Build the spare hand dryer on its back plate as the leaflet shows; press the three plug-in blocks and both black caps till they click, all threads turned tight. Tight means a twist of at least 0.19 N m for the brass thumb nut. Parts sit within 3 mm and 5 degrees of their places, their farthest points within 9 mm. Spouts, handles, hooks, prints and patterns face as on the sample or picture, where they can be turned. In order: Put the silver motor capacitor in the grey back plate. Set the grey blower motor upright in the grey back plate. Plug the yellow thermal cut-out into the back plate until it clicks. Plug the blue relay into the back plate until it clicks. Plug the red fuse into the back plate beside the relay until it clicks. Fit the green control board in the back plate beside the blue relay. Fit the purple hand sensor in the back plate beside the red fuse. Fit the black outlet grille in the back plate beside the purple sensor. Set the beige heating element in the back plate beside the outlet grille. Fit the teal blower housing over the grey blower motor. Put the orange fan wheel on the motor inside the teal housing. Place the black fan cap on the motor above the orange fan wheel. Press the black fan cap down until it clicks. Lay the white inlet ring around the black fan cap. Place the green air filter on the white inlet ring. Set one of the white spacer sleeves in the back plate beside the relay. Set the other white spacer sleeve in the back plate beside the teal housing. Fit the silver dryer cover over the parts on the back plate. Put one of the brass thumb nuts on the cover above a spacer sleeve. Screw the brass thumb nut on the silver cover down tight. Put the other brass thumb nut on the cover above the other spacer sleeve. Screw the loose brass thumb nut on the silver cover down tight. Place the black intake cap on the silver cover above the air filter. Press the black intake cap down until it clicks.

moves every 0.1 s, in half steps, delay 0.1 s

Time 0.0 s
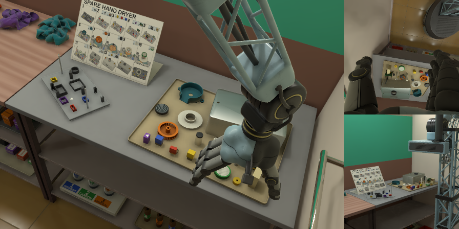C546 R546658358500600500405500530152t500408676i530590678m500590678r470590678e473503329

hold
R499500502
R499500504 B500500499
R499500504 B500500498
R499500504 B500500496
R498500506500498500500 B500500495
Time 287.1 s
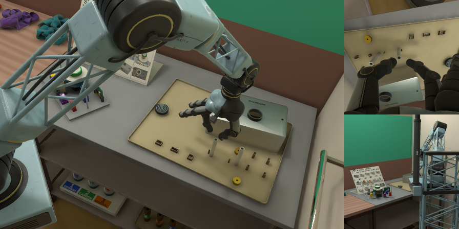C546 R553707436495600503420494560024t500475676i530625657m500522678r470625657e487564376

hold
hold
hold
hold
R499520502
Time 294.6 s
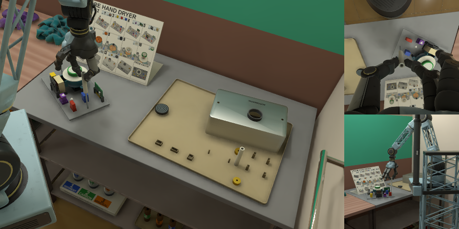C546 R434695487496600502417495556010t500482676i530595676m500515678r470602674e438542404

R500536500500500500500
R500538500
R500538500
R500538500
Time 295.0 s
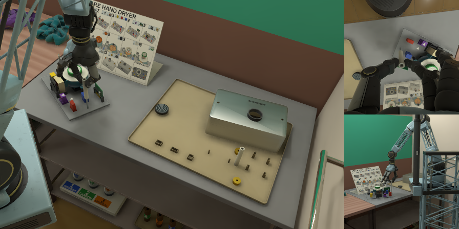C546 R434703487495600502418495556010t500482676i530595676m500515678r470602674e441545410

R498538499
R501538498
R501538498
R500534500
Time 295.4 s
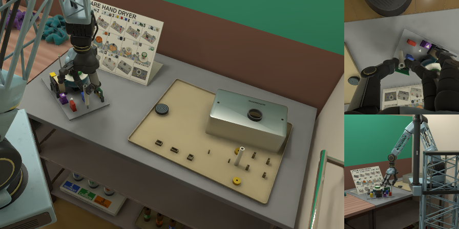C546 R434711487495600502418495556010t500482676i530595676m500515678r470602674e444549415

R500528500
R500518500
R501508498
hold
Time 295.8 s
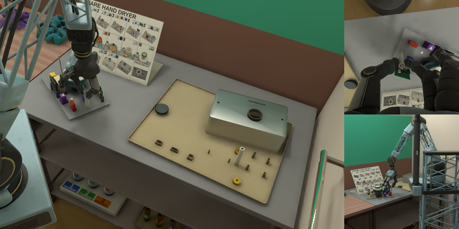C546 R434716487495600502418495556010t500482676i530595676m500515678r470602674e445551420

hold
R500500500t500506498m500492497r500505497
Rt500502499m500497499r500502499
Rt500499500m500501500r500501500
Rr500499500
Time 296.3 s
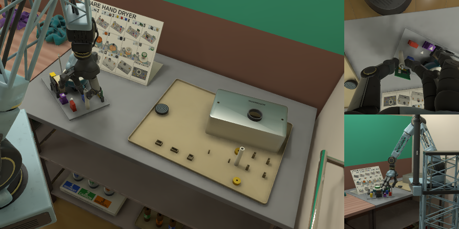C546 R434716487495600502418495556011t500482676i530595676m500516678r470603674e445551420

Rt500499500
Rt500499500m500501500r500498501
Rt500496500i500505497m500503500r500501500
Rt500496500m500504500
Rt500497500i500508496r500506497
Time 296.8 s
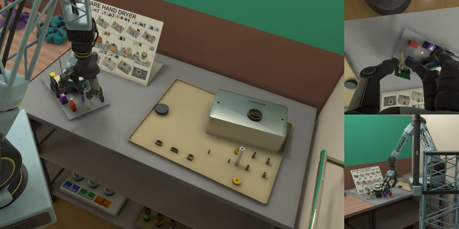C546 R434716487495600502418495556015t500480676i530595676m500518678r470601674e445551420

Ri500513493r500511493
R500496500i500515491r500516488
R500482500i500515490r500512491
R500466500i500512491
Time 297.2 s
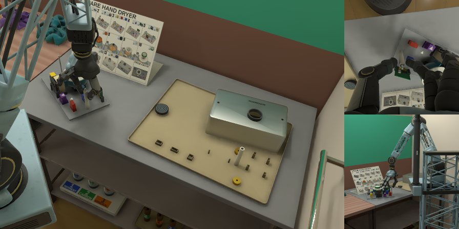C546 R434716487495600502418495556021t500477676i530609669m500521678r470610669e445551420

R501460498i500509493r500513489
R500464500i500506495
R500480500i500504497
R500492500i500503498r500505496
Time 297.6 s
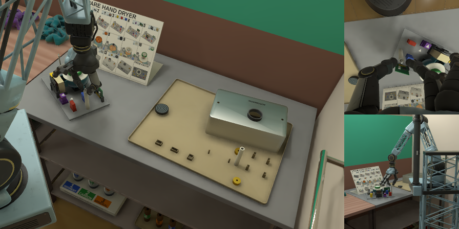C546 R434709487496600502418495556021t500477676i530621660m500521678r470619662e443548415

Rr500505496
Ri500501499r500503497
R500496500t500498500m500502500
R503482499
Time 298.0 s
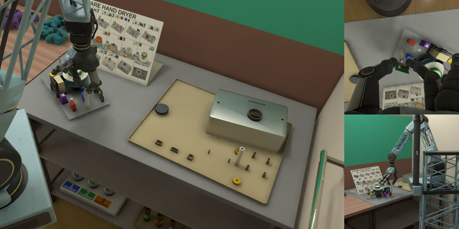C546 R434708487495600502418495556021t500477676i530624657m500521678r470623658e443548414

R513466494r500503497
R544466480i500501500r500504496
R576478466
R599492457
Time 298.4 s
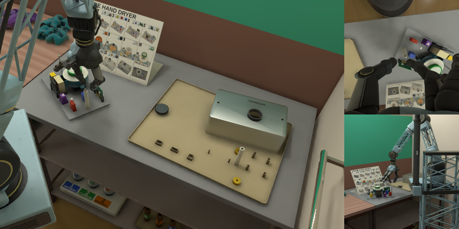C546 R440702485496600503417495556024t500475676i530625656m500523678r470622660e442545409

R604498455500502500500r500503497
R606500454
R606500454498502499500
R606500454
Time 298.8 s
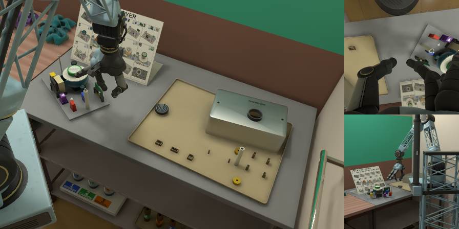C546 R461702476495600503418494557025t500475676i530625657m500523678r470621660e449545400

R604500455
R604500455501502498500r500503497
R606500456
R606500456
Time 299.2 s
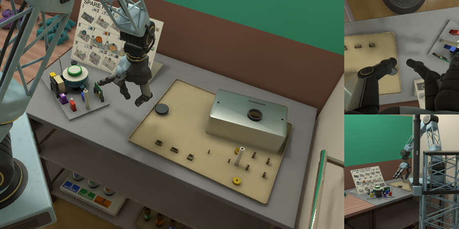C546 R482702467495600503419494558025t500475676i530625657m500523678r470621661e457546393

R606500456r500503497
R605500453498502499500
R604500455
R604500455r500503497
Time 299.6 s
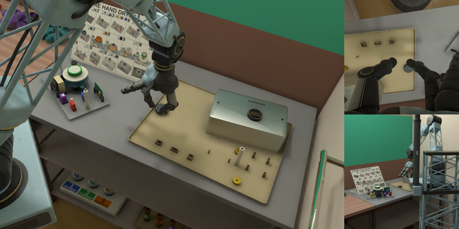C546 R504702458495600502419495558025t500475676i530625657m500523678r470619662e465549387

R606500456501502498500
R605500453r500503497
R604500455r500503497
R604500455r500503497
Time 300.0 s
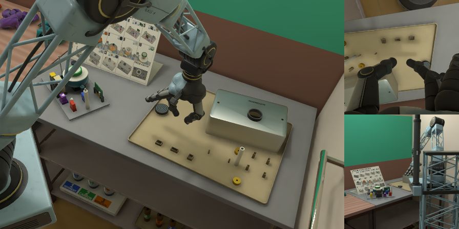C546 R526702449495600503419494559025t500475676i530625657m500523678r470617663e474554381

R606500456
R605500453500502500500r500505496
R604500455r500506495
R603500457501502498500
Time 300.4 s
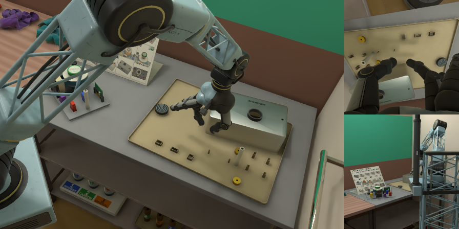C546 R547702440494600503420494560025t500475676i530625657m500523678r470617664e483561375

R604500455r500505496
R601504456r500505496
R596510459499502497500r500505496
R570526470r500503497
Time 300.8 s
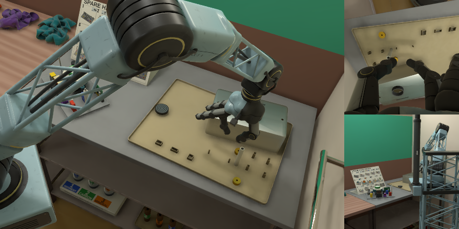C546 R568702431495600503420494560025t500475676i530625657m500523678r470622660e493569371

R538534484
R512526496r500502498
R503510499
hold
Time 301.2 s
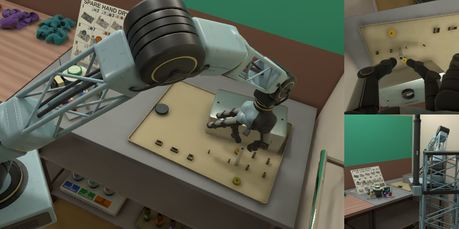C546 R576707428495600503421494561025t500475676i530625657m500523678r470624657e499576370

R500500500500500500500
hold
hold
R498512499
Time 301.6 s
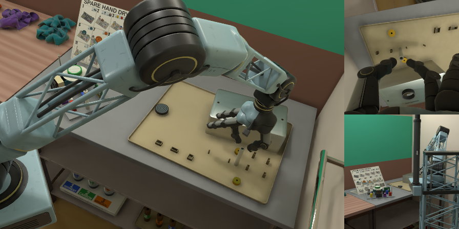C546 R576708428495600503421495561025t500475676i530625657m500523678r470625657e499576370

R498526499
R500536500
R502534501
R500532500
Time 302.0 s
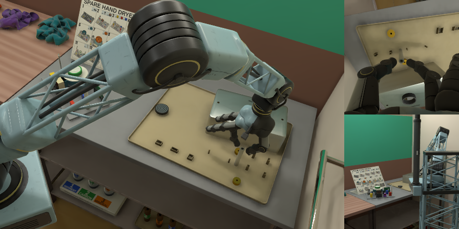C546 R576713428495600503421495561025t500475676i530625657m500523678r470625657e501578371

R498528499
R499516502
R499504502
hold
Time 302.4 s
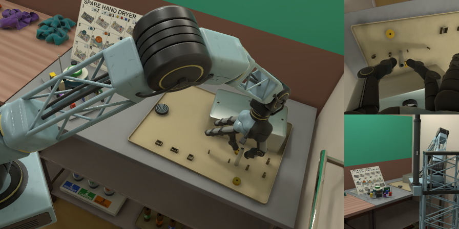C546 R576717428495600503421495561025t500475676i530625657m500523678r470625657e503581371

hold
Rt500502500m500498500
Rt500505500m500495500
hold
Rt500505500m500495500
Rt500505500m500495500
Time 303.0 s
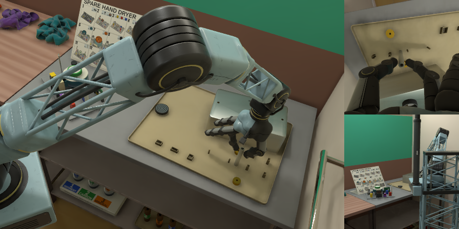C546 R576717428495600503421495561018t500478676i530625657m500519678r470625657e502581371

Rt500505500m500495500
Rt500501499m500498499
Rt500503498i500498502m500493497r500497503
Rt500506497i500494505m500489495r500493506
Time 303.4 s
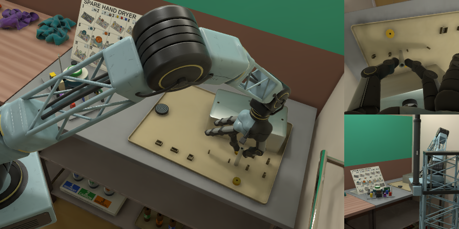C546 R576717428495600503421495561013t500481676i530625657m500517679r470625657e502581371

Rt500507497i500492507m500488495
Rt500508498i500492506r500492506
Ri500492506r500492506
Ri500492506r500492506
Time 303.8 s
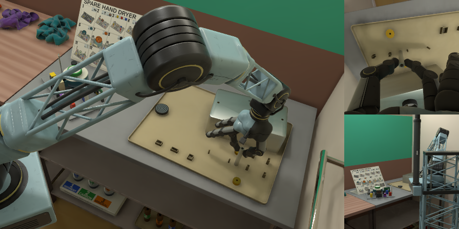C546 R576717428495600503421495561011t500482675i530618663m500515677r470618663e502581371

Rt500507497i500492505r500492505
Ri500492505r500492505
R500496500i500493504r500492505
R500482500i500492504r500492505
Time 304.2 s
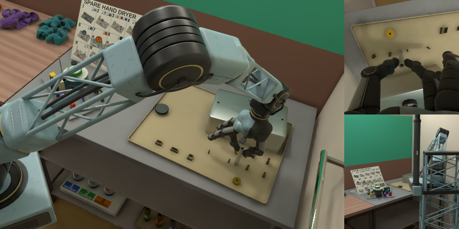C546 R576717428495600503421495561010t500482676i530607670m500516677r470608670e502581371

R500462500
R497450501i500493503r500496502
R490446505i500494503
R465448521
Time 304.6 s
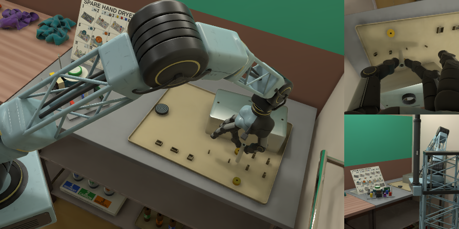C546 R576711428496600503421495561010t500482675i530600674m500516677r470600674e500577371

R439446539r500498501
R414458554
R405470561
R403484562500498500500
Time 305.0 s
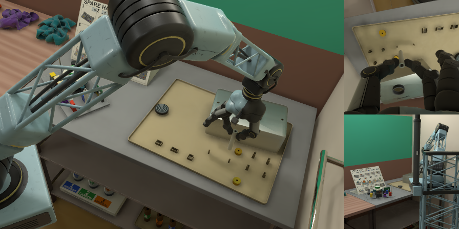C546 R565701435496600503421495561010t500482675i530595676m500516677r470598675e492568373

R400486563
R398490563
R400490563
R400492563499498502500
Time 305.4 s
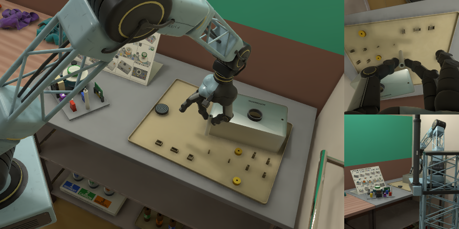C546 R544698447497600503420496560010t500482675i530595676m500516677r470598675e482560379

R400490563
R400490563
R398490563
R400492563
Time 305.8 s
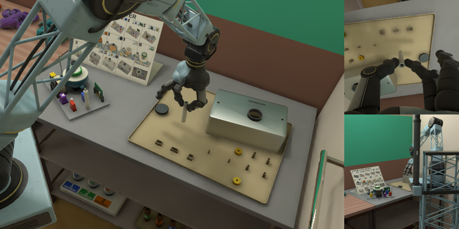C546 R524696460496600502420496560010t500482675i530595676m500516677r470598676e473554386

R399492565
R400490563499498502500
R398490563
R398492563
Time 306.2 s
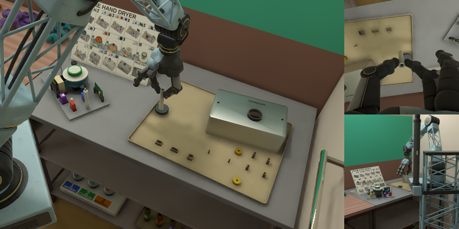C546 R503694473496600502420496559010t500482675i530595676m500516677r470598676e465551393

R400492563
R400490563500498500500
R400490563
R400490563
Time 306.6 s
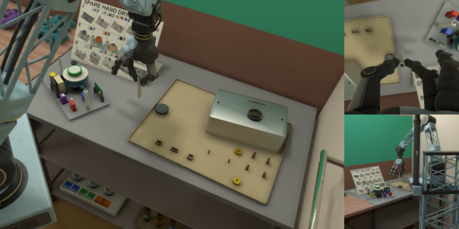C546 R482693486496600501419496559010t500482675i530595676m500516677r470598676e458549400

R400492563
R398492563
R398490563
R400490563502498501500
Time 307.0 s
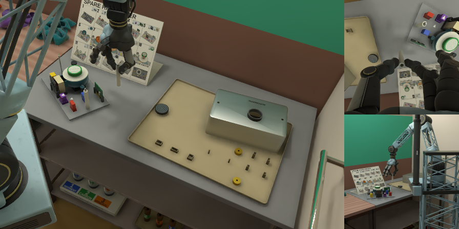C546 R462691498496600501419496558010t500482675i530595676m500516677r470598676e451549409

R401490562
R401492562
R400490563
R400492563499498502500
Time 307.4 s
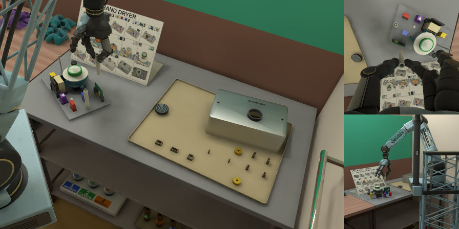C546 R441689511497600502418496558010t500482675i530595676m500516677r470598676e445550418

R400492563
R401492562
R401490562
R404492559
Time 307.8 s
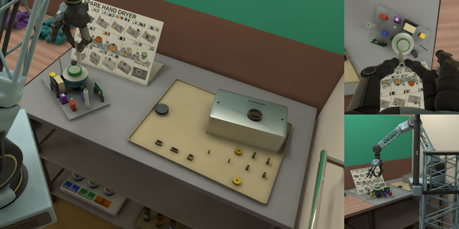C546 R420687524496600501418496557010t500482675i530595676m500516677r470598676e439554428

R411496557500498500500
R426502545
R445506533
R471506515
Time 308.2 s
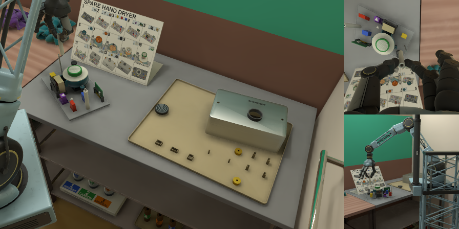C546 R402687535496600500418497557010t500482675i530595676m500516677r470598676e432559439

hold
R500500500
hold
hold
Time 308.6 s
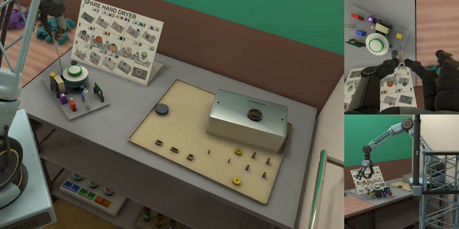C546 R398687537496600500418497557010t500482675i530595676m500516677r470598676e430560441

R503504499502500501500
R503510499504500501500
R503512499
R500510500
